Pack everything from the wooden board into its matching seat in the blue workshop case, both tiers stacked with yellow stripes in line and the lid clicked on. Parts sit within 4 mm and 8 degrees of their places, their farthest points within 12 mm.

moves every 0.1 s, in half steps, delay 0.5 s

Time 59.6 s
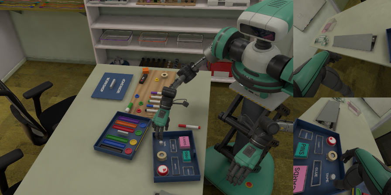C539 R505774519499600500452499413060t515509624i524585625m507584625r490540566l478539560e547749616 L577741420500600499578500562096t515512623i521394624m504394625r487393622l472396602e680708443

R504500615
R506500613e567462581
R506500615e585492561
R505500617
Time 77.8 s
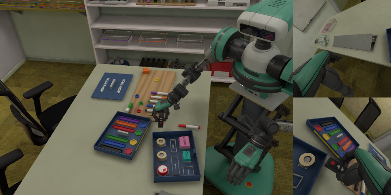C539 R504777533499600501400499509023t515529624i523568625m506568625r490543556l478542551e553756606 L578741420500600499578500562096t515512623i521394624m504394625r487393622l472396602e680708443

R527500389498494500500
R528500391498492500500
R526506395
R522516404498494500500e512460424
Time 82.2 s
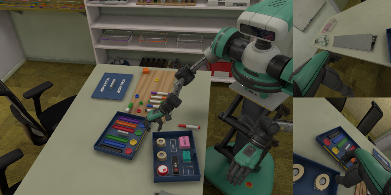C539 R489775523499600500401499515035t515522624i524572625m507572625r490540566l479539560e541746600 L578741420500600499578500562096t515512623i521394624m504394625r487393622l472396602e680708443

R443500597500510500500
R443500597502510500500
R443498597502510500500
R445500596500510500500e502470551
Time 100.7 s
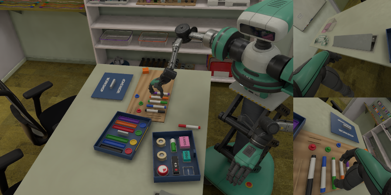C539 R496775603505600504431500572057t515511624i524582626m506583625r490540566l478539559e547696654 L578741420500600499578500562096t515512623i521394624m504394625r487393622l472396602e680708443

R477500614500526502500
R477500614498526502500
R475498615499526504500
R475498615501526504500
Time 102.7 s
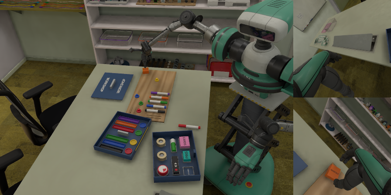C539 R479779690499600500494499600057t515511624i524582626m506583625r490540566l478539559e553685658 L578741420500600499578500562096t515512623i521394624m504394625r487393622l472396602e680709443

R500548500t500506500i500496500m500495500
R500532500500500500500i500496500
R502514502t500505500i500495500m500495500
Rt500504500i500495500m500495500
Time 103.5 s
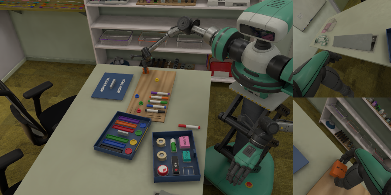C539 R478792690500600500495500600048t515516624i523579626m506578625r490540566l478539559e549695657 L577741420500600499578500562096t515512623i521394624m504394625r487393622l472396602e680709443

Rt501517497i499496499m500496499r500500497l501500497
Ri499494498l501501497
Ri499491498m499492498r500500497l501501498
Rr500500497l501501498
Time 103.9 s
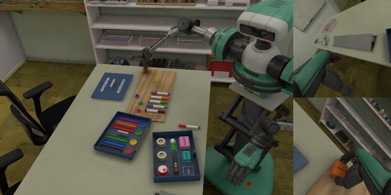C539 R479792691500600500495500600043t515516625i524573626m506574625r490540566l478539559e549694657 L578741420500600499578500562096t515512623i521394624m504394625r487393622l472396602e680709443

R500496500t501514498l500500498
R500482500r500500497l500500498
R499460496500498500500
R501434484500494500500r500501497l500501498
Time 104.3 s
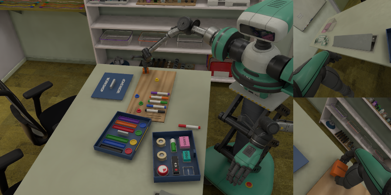C539 R479792691500600500495500600041t515520624i523575625m507575625r490540563l479540556e549694657 L578741420500600499578500562096t515512623i521394624m504394625r487393622l472396602e680709443

R505422464500488500500
R510436435500482500500
R512462406500480498500t501515497r500501498l500501498
R515484389498478498500
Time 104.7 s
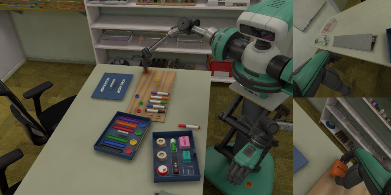C539 R479789690499600500494500600040t515519624i523574625m506574625r490540559l479540554e550692657 L577741420500600499578500562096t515512623i521394624m504394625r487393622l472396602e680709443

R514496385498478500500
R516500385500478500500
R516500385500480498500
R516500385498480498500
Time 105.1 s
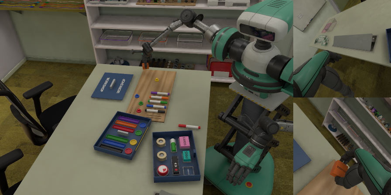C539 R480777681499600500485499599040t515519624i523574625m506574625r490541557l478541552e555680658 L578741420500600499578500562096t515512623i521394624m504394625r487393622l472396602e680709443

R516500385498478500500
R519500386500478500500
R519502386500478498500
R519500386498478498500
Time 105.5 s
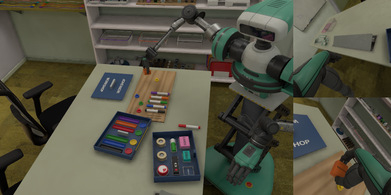C539 R483776657499600501470499595040t515519624i523574625m506574625r490542556l478542551e555678657 L578741420500600499578500562096t515512623i521394624m504394625r487393622l472396602e680709443

R519500386498478500500
R521500386498480500500
R521500386500480500500
R523500386500478500500
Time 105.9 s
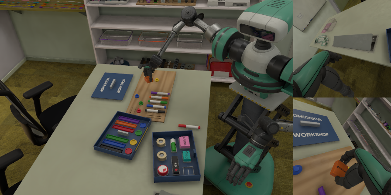C539 R487776633500600501456499590040t515519624i523574625m506574625r490542556l478542551e552683657 L578741420500600499578500562096t515512623i521394624m504394625r487393622l472396602e680709443

R523500388500478500500
R525500387498478500500
R525500387498478500500e474586440
R525500387500478500500
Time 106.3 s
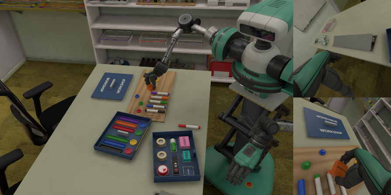C539 R491776610500600500443500582040t515519624i523574625m506574625r490542556l478542551e547697654 L578741420500600499578500562096t515512623i521394624m504394625r487393622l472396602e680709443

R525500387500478500500
R529502388500480500500
R529500388500480500500
R529498388498478500500
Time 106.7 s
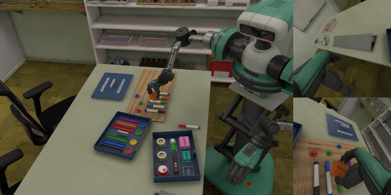C539 R495776586500600500430500572040t515519624i523574625m506574625r490542556l478542551e541716645 L578741420500600499578500562096t515512623i521394624m504394625r487393622l472396602e680708443

R531498388498478500500
R534500390500478500500e489524411
R534500390500478500500e488512409
R535498389498478500500e493508410
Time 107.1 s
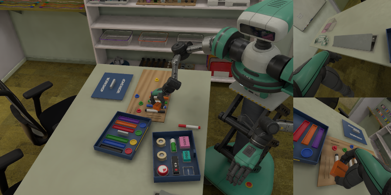C539 R501776563500600501421499561040t515519624i523574625m506574625r490542556l478542551e537731628 L578741420500600499578500562096t515512623i521394624m504394625r487393622l472396602e680708443

R538498391498478500500e501508410
R538498393498480500500e507506411
R540498392500480500500e511502410
R540500392500478500500e515500411
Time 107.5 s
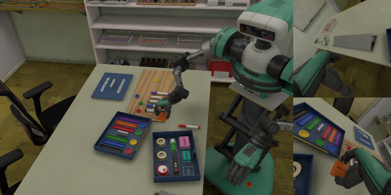C539 R508776537500600501411499546040t515519624i523574625m506574625r490542556l478542551e535736609 L578741420500600499578500562096t515512623i521394624m504394625r487393622l472396602e680708443

R540500392498478500500e520496413
R540498392498478500500e524490414
R540498392498478500500e530486415
R540498392498478500500e535482416
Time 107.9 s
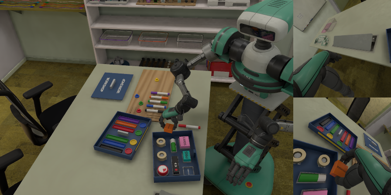C539 R515776514500600501405499532040t515519624i523574625m506574625r490542556l478542551e536738590 L578741420500600499578500562096t515512623i521394624m504394625r487393622l472396602e680708443

R541500394498480500500
R539506399498480500500
R535514408498480500500e543474428
R524524434498486500500e527472450
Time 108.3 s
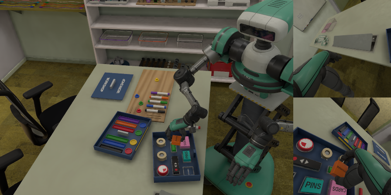C539 R524776491500600501401499516040t515519624i523574625m506574625r490542556l478542551e541736571 L577741420500600499578500562096t515512623i521394624m504394625r487393622l472396602e680708443

R512530465498492500500e513480473
R502522489
R500508498
hold
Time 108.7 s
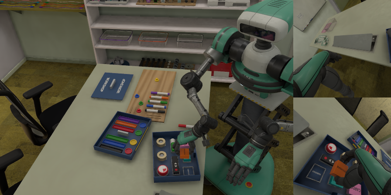C539 R531777470499600501400499502040t515519624i523574625m506574625r490542556l478542551e550731555 L578741420500600499578500562096t515512623i521394624m504394625r487393622l472396602e680708443

hold
R500516500e498498500
R500536500e501496496
R500544502e503496495
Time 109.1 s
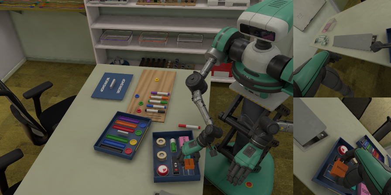C539 R533781465499600501400499498040t515519624i523574625m506574625r490542556l478542551e552728551 L578741420500600499578500562096t515512623i521394624m504394625r487393622l472396602e680708443

R502540502e505496493
R500534502e507500495
R500524500t500511498i499494499m501495498r500501500e507504497
R498512500t500504500i500498500m500498500e504504497
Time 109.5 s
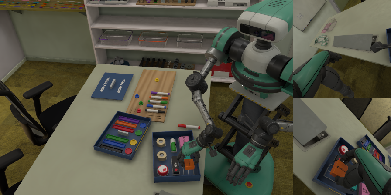C539 R533785465499600501400499498040t515519624i523574625m506574625r490542556l478542551e552728550 L578741420500600499578500562096t515512623i521394624m504394625r487393622l472396602e680708443

R498502500t500499500i500501500m500501500r500499500
Rt500499500i500501500m499501500r500499500
Rt500499500i500502500m500502500
Rt500498500i500502500m500502500
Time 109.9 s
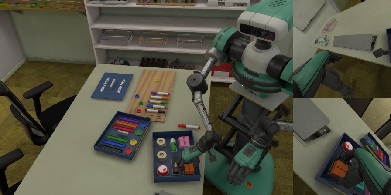C539 R533793465499600500400499499040t515519624i523574625m506574625r490542556l478542551e553728550 L578741420500600499578500562096t515512623i521394624m504394625r487393622l472396602e680708443

Rt500497500i500503500m500503500
R498500500m500502500
hold
hold
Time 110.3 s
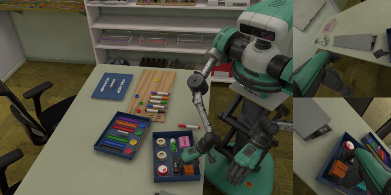C539 R533793465499600500400499498044t515517625i523576625m506576625r490542556l478542551e553728549 L578741420500600499578500562096t515512623i521394624m504394625r487393622l472396602e680708443

Rr500499502l500499502
R502498500e507516503
Re518532507
Rr500500502l500500502e524538508
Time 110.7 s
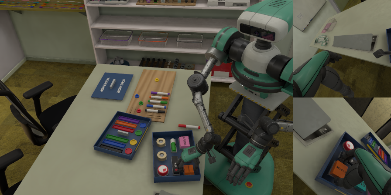C539 R532793465499600500400499499049t515514625i523579625m506579625r490542556l478542551e553728550 L578741420500600499578500562096t515512623i521394624m504394625r487393622l472396602e680708443

Re526536507
Re529536504
Rr500500501l501499501e531534504
Re533530502
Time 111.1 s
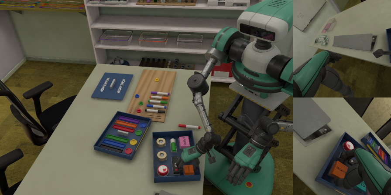C539 R533793465499600501400499498049t515514625i523579625m506579625r490541558l478541552e555731550 L578741420500600499578500562096t515512623i521394624m504394625r487393622l472396602e680708443

R500500500500500500500
hold
hold
hold
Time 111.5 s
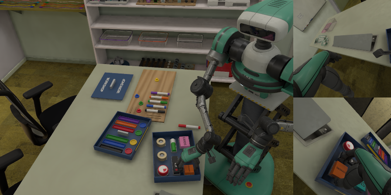C539 R533793465500600501400500498050t515514625i523579625m506579625r490541559l478541554e561739551 L578741420500600499578500562096t515512623i521394624m504394625r487393622l472396602e680708443

R500478500r500500502l500500502
R498454502t500503500i500497500m500497500r500500506l500499505e478488504
R494428513t500509500i500492500m500492500e454476513
R490418533500502500500t500512500i500488500m500488500e434468527
R480432565t500502500i500499500m500499500e429486555
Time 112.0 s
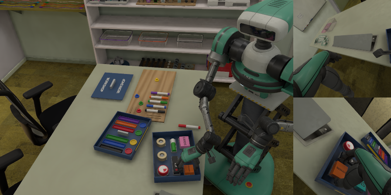C539 R533793465500600501400500498050t515514625i523579625m506579625r491541560l478540555e563741551 L578741420500600499578500562096t515512623i521394624m504394625r487393622l472396602e680708443

R471460593t501505499i500498499m500498499r500500499l501500499e434512582
R465486611502502498500t500501500i500497500m500498500r499500500l501500500e446526598
R465496615t500504500i500496500e455524603
R465500615502504500500t500504500i500496500m500496500r500500501e462516607
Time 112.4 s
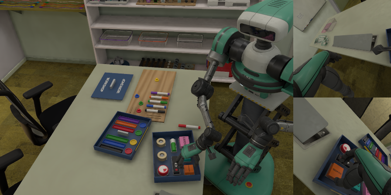C539 R532780468499600500400499499035t515521625i523571625m506571625r491540566l478539559e555737554 L578741420500600499578500562096t515512623i521394624m504394625r487393622l472396602e680708443

R465502615t500505499i500499499m500498499e468512608
R465500615t500501500i500499500m500499500e475506611
R468500616500502498500t500503499i500499500m500499500e479498614
R470500616t501507498i500497499m500497499r500500497l500500498e486490615
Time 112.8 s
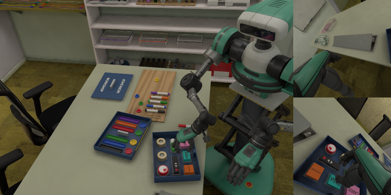C539 R526775486499600500400499500030t515524624i523568625m506569625r490540565l479539559e543740573 L578741420500600499578500562096t515512623i521394624m504394625r487393622l472396602e680708443

R469502614502502500500t500500501i500500501m501500500r499500500l500500501e492482616
R469500614502502500500t500501500i500500501m500499500l500500501e498472615
R471500614t500504499i500498500m500498500r500500499l500501499e504460615
R474500615502504500500t500498501i501500500m500501501r500500501l501500500e508448617
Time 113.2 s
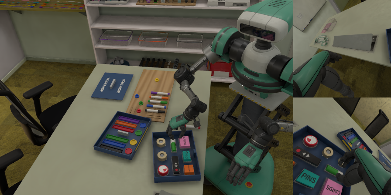C539 R520775509499600500400499501024t515528624i523566625m506566625r490540566l479539559e538741596 L578741420500600499578500562096t515512623i521394624m504394625r487393622l472396602e680708443

R474498615t499496501i500501500l501500500
R475500615500502500500r500500501l500500501
R477500614500502500500t500498500
R477498614
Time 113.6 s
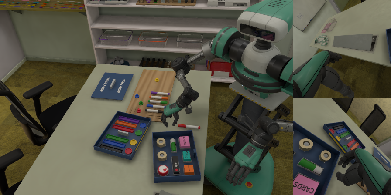C539 R513775533499600500400499503020t515531624i523566626m506565625r490540566l479539560e537736621 L578741420500600499578500562096t515512623i521394624m504394625r487393622l472396602e680708443

R478498616
R480500616500502500500
R482498618
R484498617500504500500e551370521
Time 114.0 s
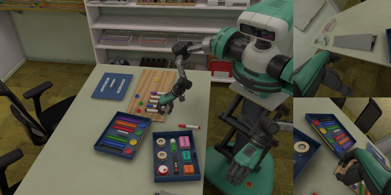C539 R508775557499600500400499504023t515528624i524566625m506566625r490540566l479539560e541719644 L578741420500600499578500562096t515512623i521394624m504394625r487393622l472396602e680708443

R486498617e555390512
R488498616e554408506
R490498618502502500500e553422502
R493498620
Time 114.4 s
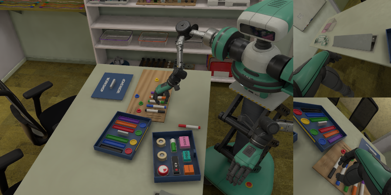C539 R504775583499600500400499505023t515528624i523566625m506566625r490540566l479539560e549689656 L578741420500600499578500562096t515512623i521394624m504394625r487393622l472396602e680708443

R494500617
R492498618500502500500
R494500617
R494500617500502500500
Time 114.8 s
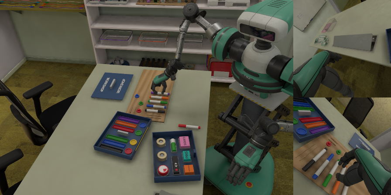C539 R502775604499600500400499507023t515528624i523566625m506566625r490540566l479539560e560669658 L578741420500600499578500562096t515512623i521394624m504394625r487393622l472396602e680708443

R494500615500502500500
R496502613
R496506603502502500500
R496514576
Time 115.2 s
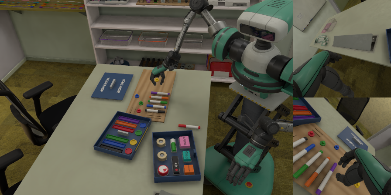C539 R500775629499600500400499508023t515528624i523566625m506566625r490540566l479539560e570661658 L578741420500600499578500562096t515512623i521394624m504394625r487393622l472396602e680708443

R497520545
R500516518
hold
hold
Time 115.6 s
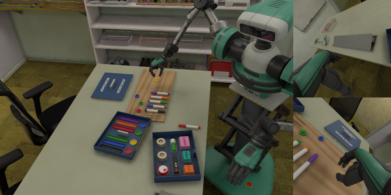C539 R499776655499600500400499510023t515528624i523566625m506566625r490540566l479539560e575662661 L578741420500600499578500562096t515512623i521394624m504394625r487393622l472396602e680708443

hold
R498516500
R496536503
R496552503500502500500
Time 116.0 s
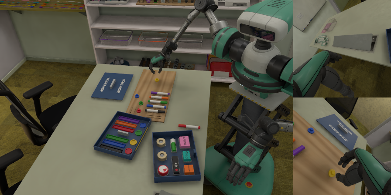C539 R499779661499600500401499510023t515528624i523566625m506566625r490540566l479539560e576665663 L578741420500600499578500562096t515512623i521394624m504394625r487393622l472396602e680708443

R498554502t500503500i500497500m500497500
R500546500t500505500i500495500m500495500
R500530498i500495500m500494500
R500514500t500504500i500495500m500494500
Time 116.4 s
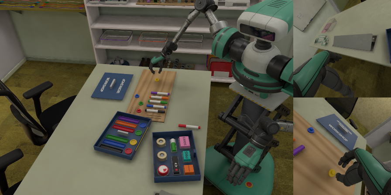C539 R499781661499600500401499510023t515528624i523566625m506566625r490540566l479539560e575669664 L578741420500600499578500562096t515512623i521394624m504394625r487393622l472396602e680708443

Rt500504500i500495500m500494500
Rt500504500i500495500m500494500
Rt500499500i500494500m500499500
Ri500494500m500500499
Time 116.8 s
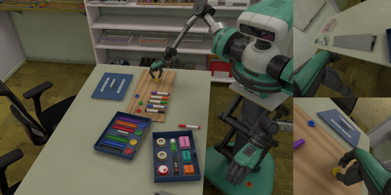C539 R498791662499600500401499511016t515531624i523562626m506563626r490540566l479539560e573677667 L577741420500600499578500562096t515512623i521394624m504394625r487393622l472396602e680708443

Rt500503499i500499499m500497498
Rt500510497i499498498m500494498r500500499l500500499
Rt501515496i499498498m500493498r500500497l501500497
Rt501513497i499496499
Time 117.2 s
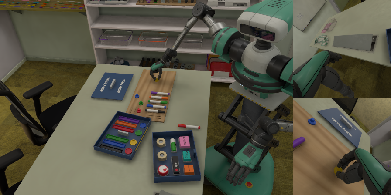C539 R498792662499600500401499511009t515533625i524556626m506557626r490540566l479539560e573678667 L578741420500600499578500562096t515512623i521394624m504394625r487393622l472396602e680708443

Rr500500497
R500498500t500511497i499495498m499493497r500500497l501500498
R500482500l500500498
R500462498r500500497l500500498
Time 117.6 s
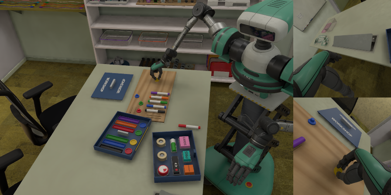C539 R498792662499600500401499511007t515534624i524555625m507556626r490540565l478539559e573678667 L578741420500600499578500562096t515512623i521394624m504394625r487393622l472396602e680708443

R497436486500498500500l500500498
R492422469500496500500m499492496r500501497l500501498
R483436436500496500500t500512496l500501498
R477462405500494500500t500513495i499495498r500501498l500501498
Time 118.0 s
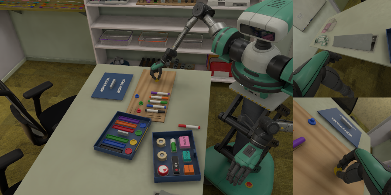C539 R498792662499600500401499511006t516535625i524555625m507557626r490540562l479540556e574677667 L578741420500600499578500562096t515512623i521394624m504394625r487393622l472396602e680708443

R474484387500494500500t500514495m500492496r500501498e453480468
R472496385500494500500t500515495i499494498m500491496l500501499
R472500387498494500500r500501499l500501499
R472500387498494500500t500514495r499501499
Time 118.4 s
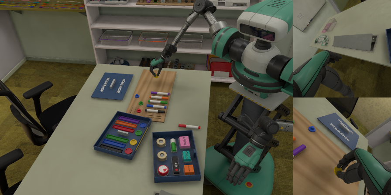C539 R497779657499600501400499510006t516535625i524555625m506556626r490541559l479540553e573664661 L578741420500600499578500562096t515512623i521394624m504394625r487393622l472396602e680708443

R472498387500494500500
R474500385500494500500
R472500385498494500500
R471500383498494500500
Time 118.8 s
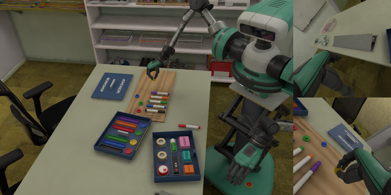C539 R491776631499600501400499505005t516536624i524554625m506556626r490542556l478542551e563663656 L577741420500600499578500562096t515512623i521394624m504394625r487393622l472396602e680708443

R471500383500494502500
R472498385500494502500
R472498396
R473498403498496500500
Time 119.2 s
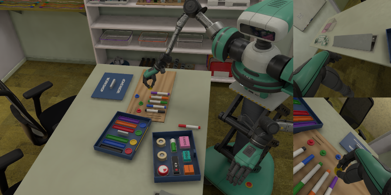C539 R486776611499600501400499501005t516536624i524554625m506556626r490542556l478542551e553670653 L578741420500600499578500562096t515512623i521394624m504394625r487393622l472396602e680708443

R475500401498496500500
R475500391498494502500
R475502383500494502500
R475500381500494502500i498495498m500490495r500501500
